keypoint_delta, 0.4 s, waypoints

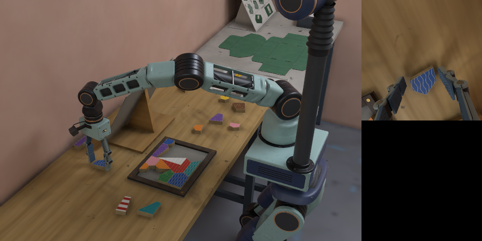R -305 1050 1381, 1 100 0, -80 0 60, 72. Base. Camera 1086, 0 54 84, 100 1 0

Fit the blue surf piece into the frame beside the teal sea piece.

R500505500 B500500500
